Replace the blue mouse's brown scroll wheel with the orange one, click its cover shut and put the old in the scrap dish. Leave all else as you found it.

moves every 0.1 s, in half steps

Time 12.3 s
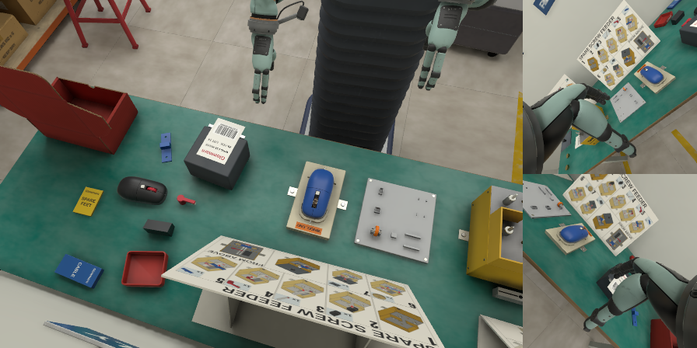C562 R490663399500600500477500403081t513490603i518589604m503590605e495646490 L569637384500600500523500597080t513510603i518411604m503411605e612643445

R501496503 L501496503
B504499502
B514496506
B528492512
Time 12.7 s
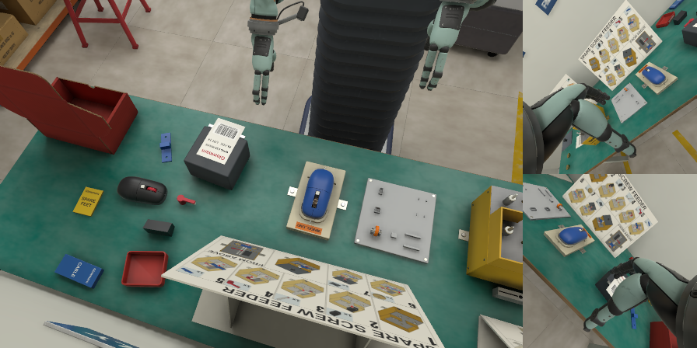C562 R490662398500600500478499402081t513490603i518589604m503590605e493646487 L569636383500600500522500598080t513510603i518411604m503411605e610643443

R496504490 B540489517
L492506482 B549487521
B555486524
B557485525
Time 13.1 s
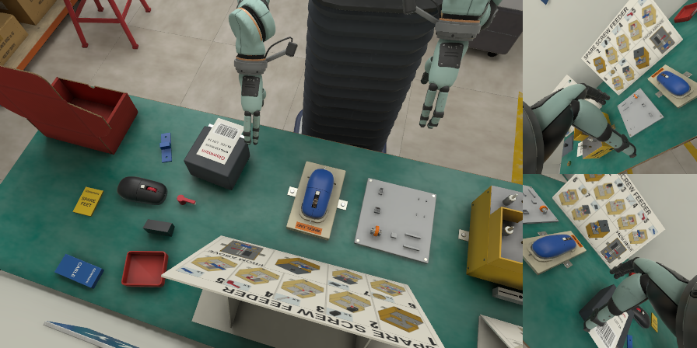C562 R485663372500600500484500401081t513490603i518589604m503590605e483646463 L565637362500600500516500599080t513510603i518411604m503411605e604643426

B554486524
B547488521
B538490516
B526493511
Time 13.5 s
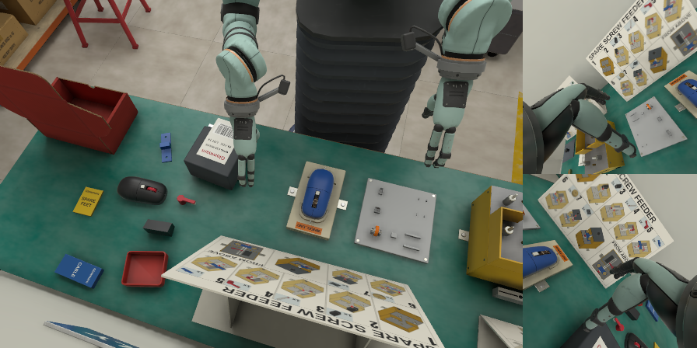C562 R482664346500600501491501400081t513490603i518589604m503590605e475646439 L562637341500600501509499600080t513510603i518411604m503411605e597643410

B512497506
hold
hold
hold
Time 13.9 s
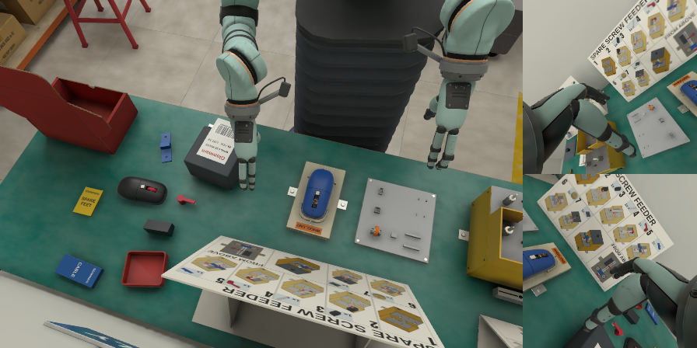C562 R483663345500600500492500400081t513490603i518589604m503590605e474646436 L563636341500600500508500600080t513510603i518411604m503411605e596643408

hold
hold
hold
hold
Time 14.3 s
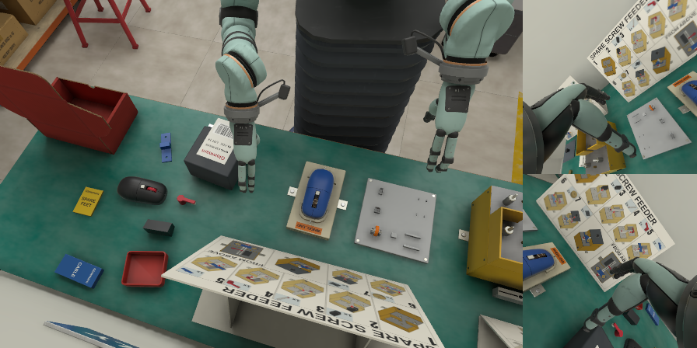C562 R482663344500600500492500400081t513490603i518589604m503590605e474646435 L563637340500600500508499600080t513510603i518411604m503411605e597643407

hold
hold
R501498503500496500500 L492506503500508500500t500499501i500501501m500502500e522500490
R497500501500494500500 L478518500500516500500i500501500m500501500e547498476
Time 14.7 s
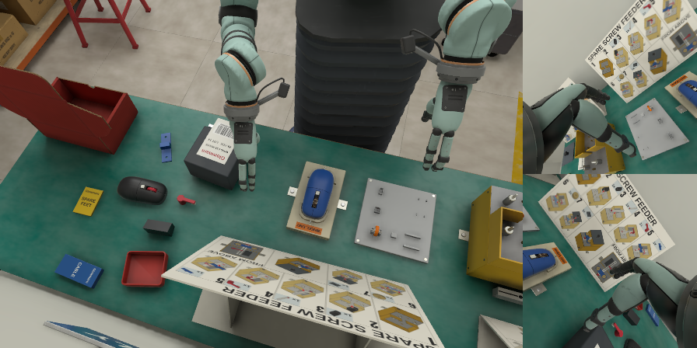C562 R482663345500600500493500400081t513490603i518589604m503590605e474646435 L562637341500600500511500599080t513510603i518411604m503411605e598643407

R496502500500490500500 L468526498500524500500t500487503i500509502m500506500e569492466
R495504502500484500500 L462532497499532502500t500497501i500501500m500502500e579482455
R494504504500480500500 L463534500499536502500t500493501i500501500m500501500e576476454
R496504505500478500500 L465532501502538501500t500503499i500495498m500501500e554478464
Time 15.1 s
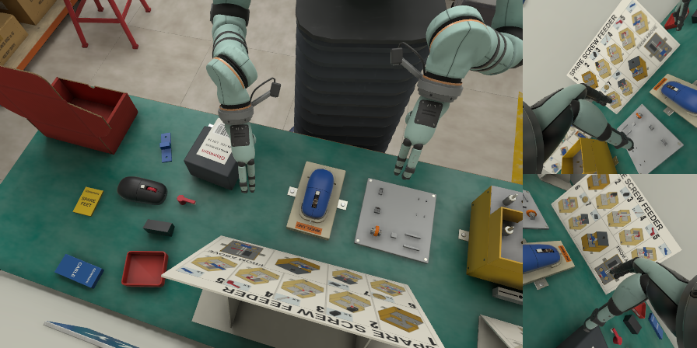C562 R481665345500600500506500400081t513490603i518589604m503590605e469645436 L553646340501600500536500593072t513502605i518420607m503414605e614639398

R496504505500478500500 L467528501501538503500m500501500e532482475
R494504504500478500500 L466526503499538502500
R494504504500478500500 L467528501499538502500
R494502504498476499500 L470526500501538503500
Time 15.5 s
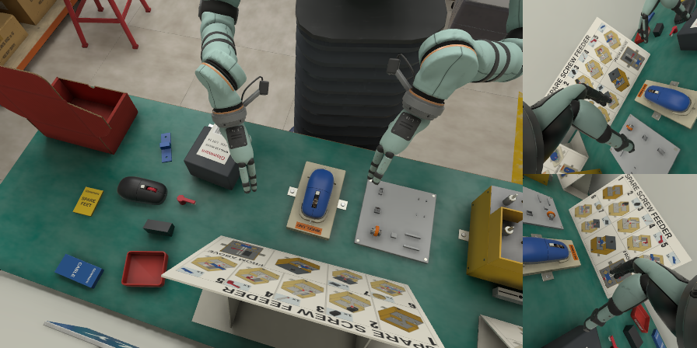C562 R480666345500600500523500403081t513490603i518589604m503590605e463643436 L545652340501600500561500579076t513506604i517419607m503415605e619636393

R497504503498476499500 L470524500501538503500
R496504505500478500500 L470524500499538502500
R496502505500478500500 L471524501499538502500
R497502503500478500500 L471524501499538502500
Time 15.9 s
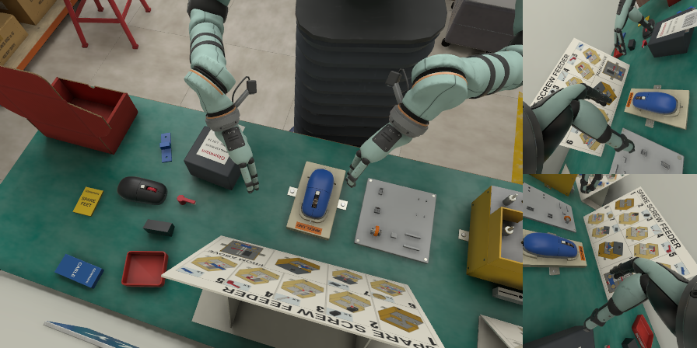C562 R479668346500600500540500408081t513490603i518589604m503590605e457640436 L538658340500600500581500559076t513506604i517419607m503415605e620633388

R497504503500478500500 L471524501500538500500
R496504505500476500500 L470522500500536500500
R494504504500476500500 L470524500499536502500
R495502502500478500500 L471524501499538502500
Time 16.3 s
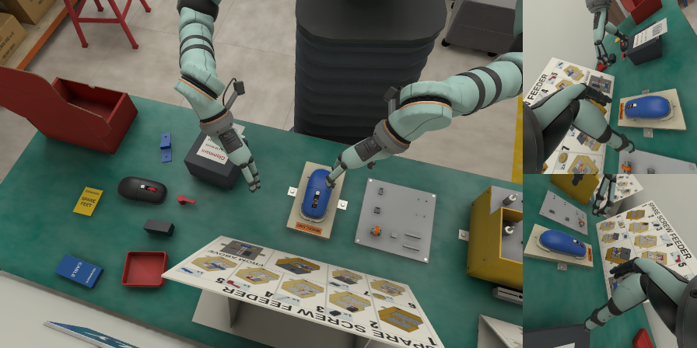C562 R477669346500600500556500417081t513490603i518589604m503590605e452638435 L532665340500600500594500534076t513506604i517419607m503415605e617630383

R497502503500478500500 L471524501500538500500
R496504505500478500500 L470526500502536501500
R494504504500478500500e491494490 L468526499501536503500
R494504504500478500500 L468526499499536502500
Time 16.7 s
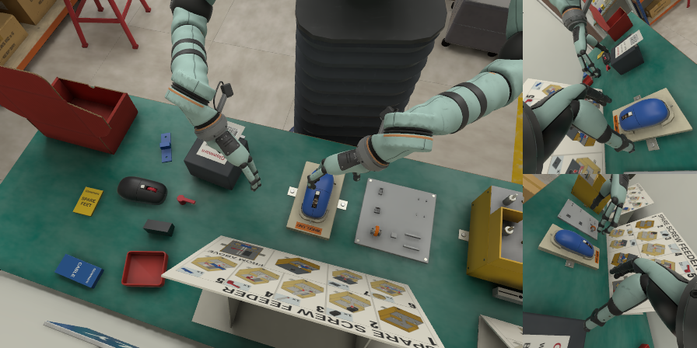C562 R476671346500600500569500428081t513490603i518589604m503590605e449636433 L524671339500600500600500506076t513506604i517419607m503415605e610627379

R496504505500480500500 L467530501498536499500
R497502503500484500500 L469534502500536500500
R497502503500488500500 L476542501500536500500
R498502504500492500500 L482548501497534501500
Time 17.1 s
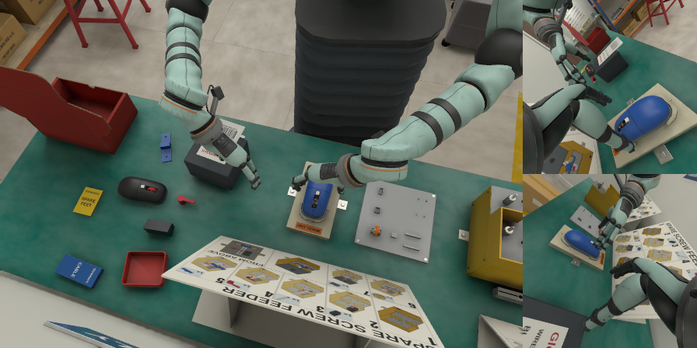C562 R475672347500600500577500436081t513490603i518589604m503590605e447635432 L517680339500600500598500478076t513506604i517419607m503415605e597623376

L490544502497522501500
L499536502500510500500
L504518502500504500500
hold
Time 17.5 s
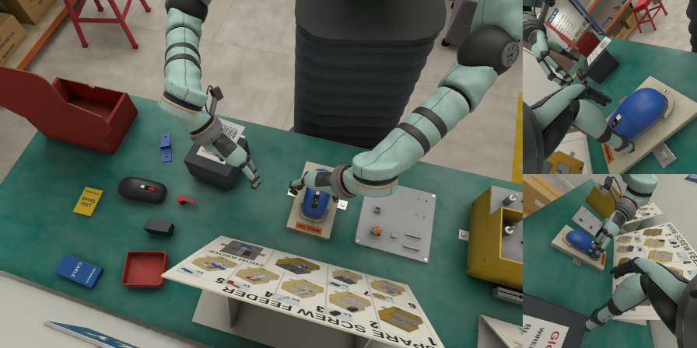C562 R475672347500600500578500437081t513490603i518589604m503590605e447634432 L517687339500600500595500470076t513506604i517419607m503415605e589622377

hold
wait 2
R502494501
R503494503 L504494502
hold
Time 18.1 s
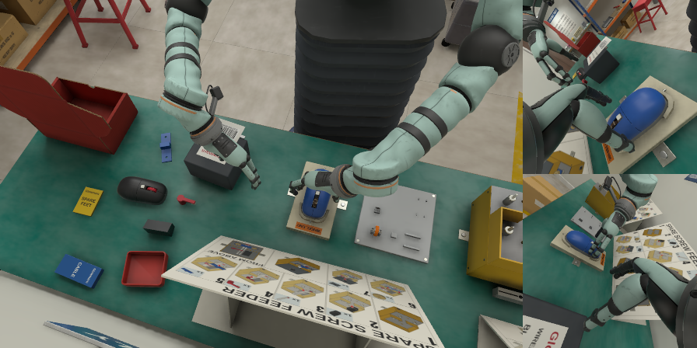C562 R475672347500600500578500437081t513490603i518589604m503590605e447634432 L517687339500600500596500470076t513506604i517419607m503415605e589622377

hold
hold
R502496501m500499500
Ri498500500m500487500
Ri497500500m500460488
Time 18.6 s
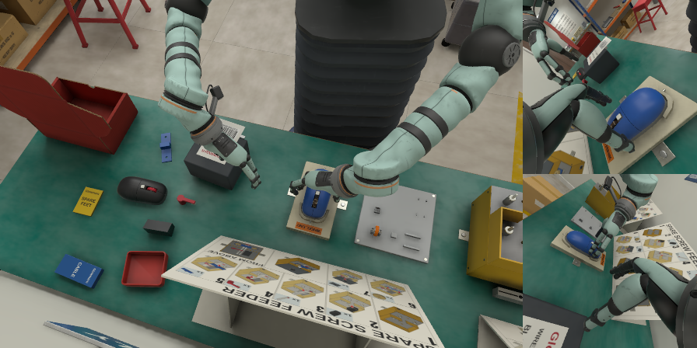C562 R475672347500600500578500437081t513490603i518589604m503589605e447634432 L517687339500600500596500470076t513506604i517419607m503415605e589622377

Ri496500500m501454471
Ri497500500m502466461
Rm502486470
Rm501496485
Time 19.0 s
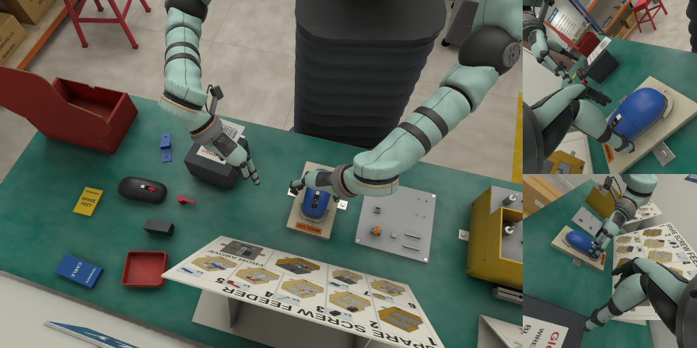C562 R475672347500600500578500437062t513490603i514589604m505539572e447634432 L517687339500600500596500470076t513506604i517419607m503415605e589622377

hold
hold
Rt500505501i500495501 L503510503t500494500i500499499m500505500
Rt500511501i500490501 L503522503i500499499
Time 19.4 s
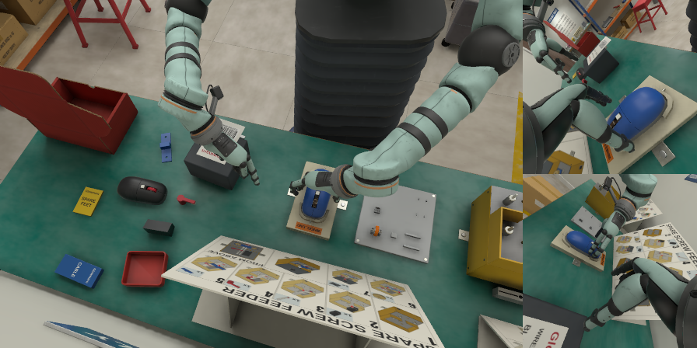C562 R475672347500600500578500437059t513491604i513587604m505537563e447634432 L517688339500600500596500471074t513504604i517419607m503416605e589622377

Rt500513501i500488501 L502522501t500495500i500498499m500505500
Rt500512500i500487500 L502514501498500499500t500495500i500497498m500505500e488490497
Rt500506500i500497500 L504506502t500495500i500496498m500505500e498494495
Rt500509500i500491500m500500499 L504500502t500495500m500505500
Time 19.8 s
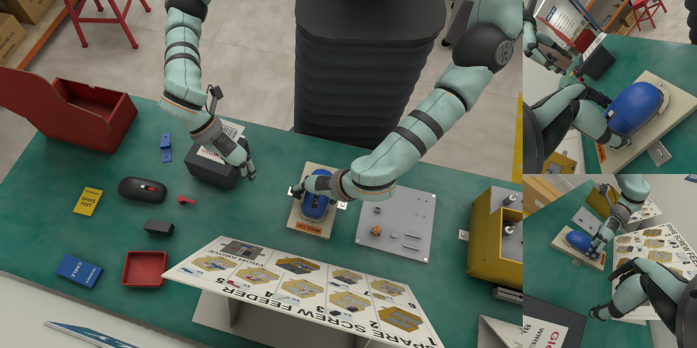C562 R475672347500600500578500437037t513505605i513573605m505537563e447634432 L517692339500600500596500471062t513497604i517421607m504423605e586621377

Rt500503500i500497500 Lt500495500i501492498m500505500
Rt500505500i500495500 Lt500495500m500505500
Rt501516498i501484498m500500498 Lt499500500m500505500
Rt500501500i500498500m500500501 Lt500501500m500505500
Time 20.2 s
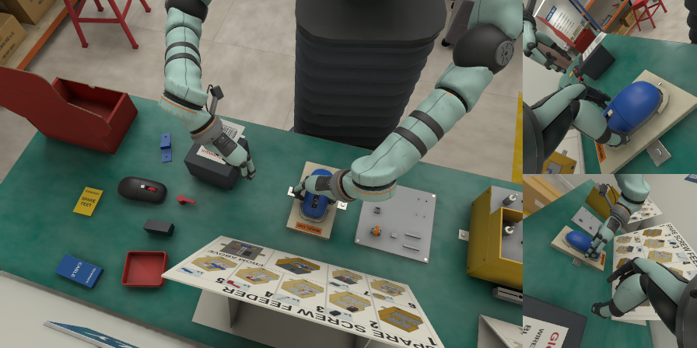C562 R475672347500600500578500437029t513511605i513568605m505537562e447634432 L517692339500600500596500471060t513494604i518414605m504428605e587621377

Ri499504500m500500501 Lt500489500i500506502m500503500
Lt501476497i499514503m500506499
Lt502467493i499520503m500509498
Lt502470494m500510498
